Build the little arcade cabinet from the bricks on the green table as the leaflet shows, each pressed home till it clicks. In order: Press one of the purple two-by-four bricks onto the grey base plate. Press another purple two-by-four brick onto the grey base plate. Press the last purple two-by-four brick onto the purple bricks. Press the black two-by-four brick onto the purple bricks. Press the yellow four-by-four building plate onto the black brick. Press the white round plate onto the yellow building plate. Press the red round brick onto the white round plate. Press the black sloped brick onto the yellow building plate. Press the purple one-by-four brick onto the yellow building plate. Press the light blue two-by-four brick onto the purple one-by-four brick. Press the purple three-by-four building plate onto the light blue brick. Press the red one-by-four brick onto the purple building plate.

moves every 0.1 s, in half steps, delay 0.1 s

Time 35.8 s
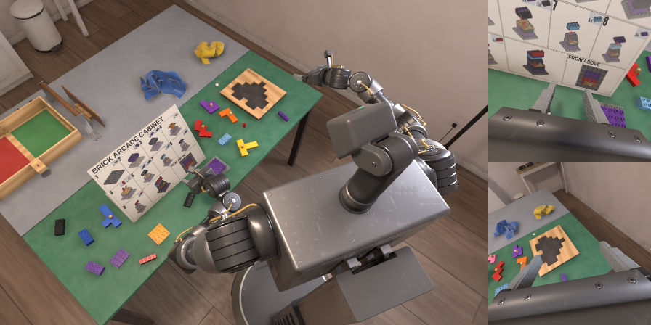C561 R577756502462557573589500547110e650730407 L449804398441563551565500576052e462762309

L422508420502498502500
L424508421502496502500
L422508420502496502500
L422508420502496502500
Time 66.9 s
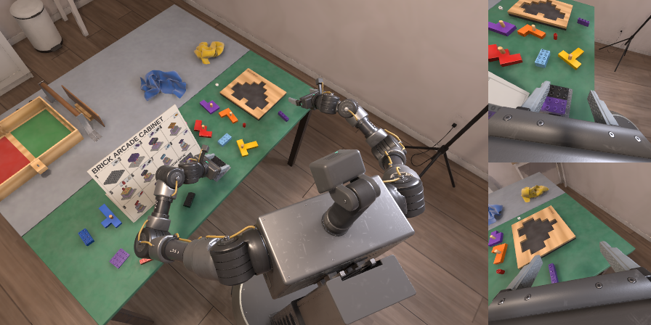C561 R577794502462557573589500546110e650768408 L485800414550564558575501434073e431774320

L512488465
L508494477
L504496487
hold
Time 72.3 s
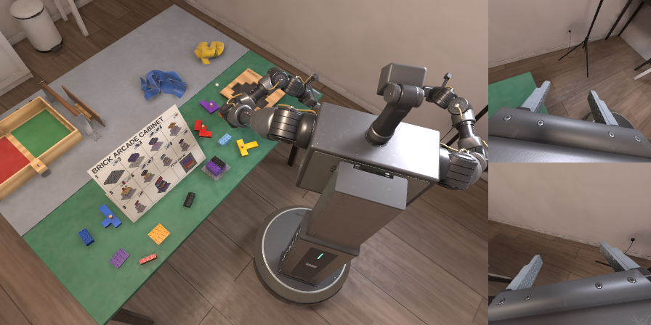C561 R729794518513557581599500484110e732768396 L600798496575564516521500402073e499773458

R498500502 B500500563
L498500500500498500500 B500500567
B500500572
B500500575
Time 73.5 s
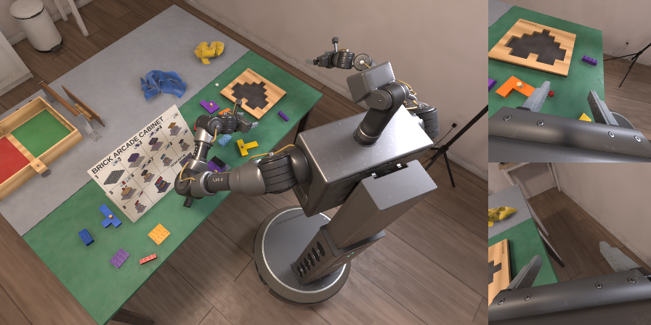C561 R598794566459557571586500551110e680768473 L513798466547564561579500439073e460773375

B500500580
B500500576
B500500572
R502500500 B500500570
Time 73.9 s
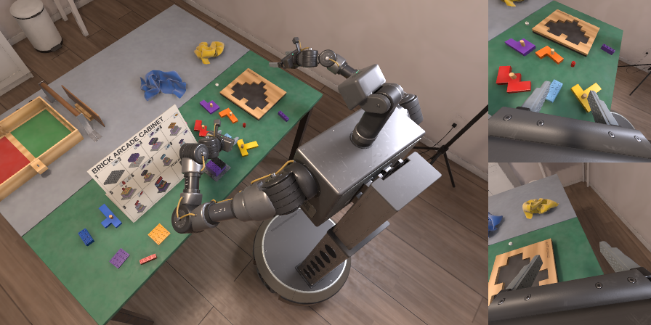C561 R550794560443557559572500569110e650768490 L491798443532564570591500459073e461773342

B500500565
R502500500 B500500559
B500500553
B500500548
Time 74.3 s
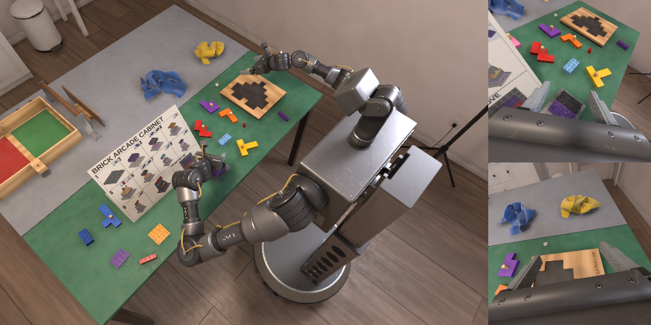C561 R513794548433557547557500582110e624768498 L477798422518564575597500477073e467773315

L502500502 B500500542
R502500500 B500500535
B500500528
B500500521
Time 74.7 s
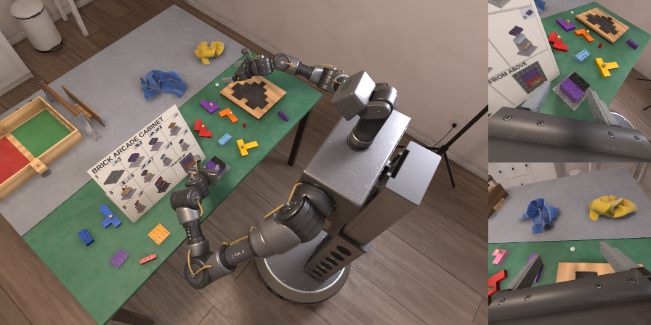C561 R491794536428557539547500588110e606768500 L471798407508564577599500489073e474773299

R502498502 B500500513
R504500503 L502500502500502500500 B500500506
hold
R502500500
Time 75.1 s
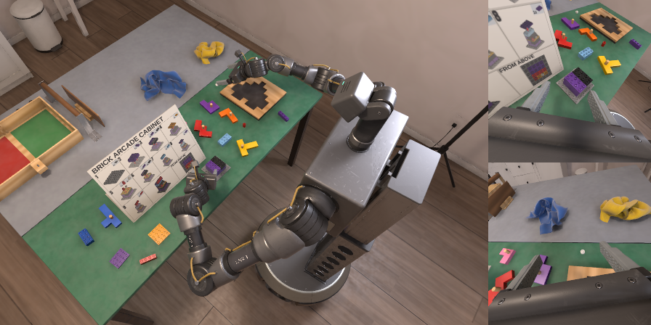C561 R486794533427557536544500590110e600768500 L469798403506564577600500492073e477773293

hold
hold
L491502490500496500500
L483504479502490500511
L473508467502484500500
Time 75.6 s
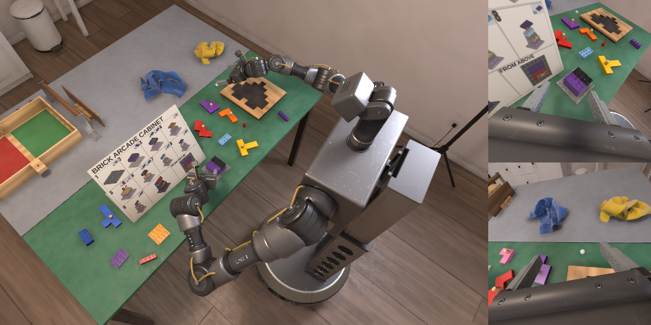C561 R486794533426557536544500590110e601768500 L469798402506564577600500492073e477773293

L463510455502478500500
L453514444504474501500
L444516434504470501500
L437518425504466501500
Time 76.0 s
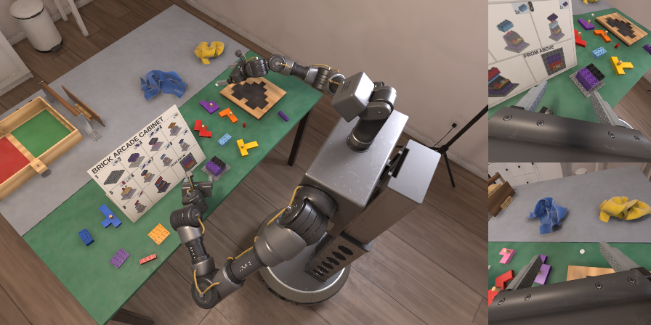C561 R486794533426557536544500590110e601768500 L461800393494562578600500508084e482773282

L437518425504464501500
L438518423504464501500
L436518423504462501500e545500451
L436520423504462503500
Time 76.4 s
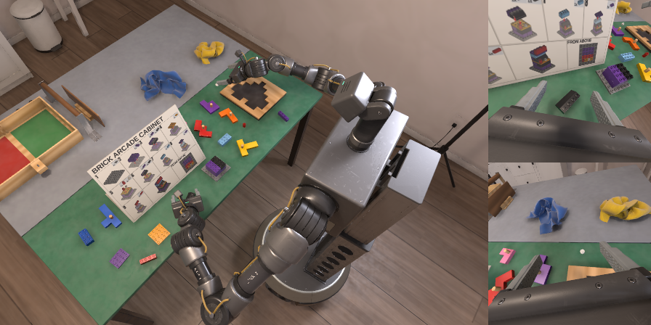C561 R486794533426557536544500590110e601768500 L447804377474560575594500533084e490771268

L438520423504464503500
L436520421504464503500
L441518425504466503500
L446518432502468502500
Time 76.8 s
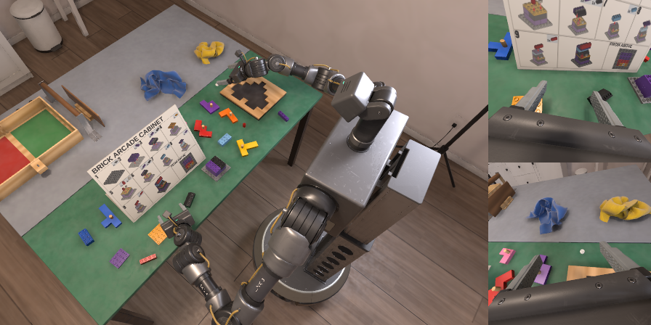C561 R486794533426557536544500590110e601768500 L435808362456558568584499555084e499771259

L455518444502474502500
L466516458502480502500
L478514472500486502500
L488508486500492500500
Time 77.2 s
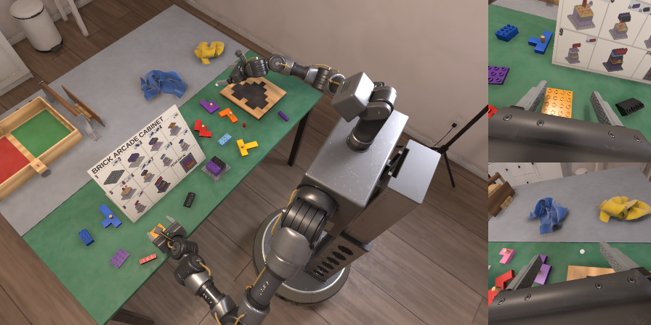C561 R486794533426557536544500590110e601768500 L423812347441556558569499572084e503772256

L495506493500496500500
hold
hold
hold
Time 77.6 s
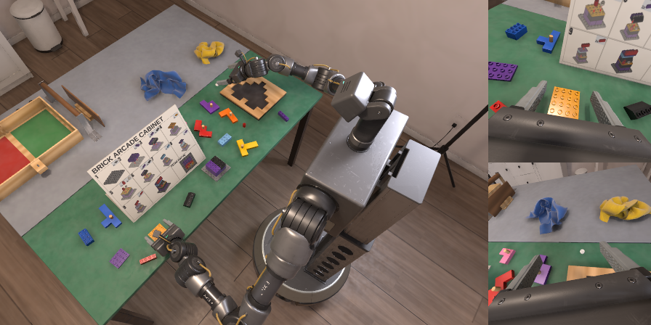C561 R486794533426557536544500590110e601768500 L422814345438556555566500575084e504773257

L500512498e509514508
L498526498500498500500e514520510
L498538498
L498538498
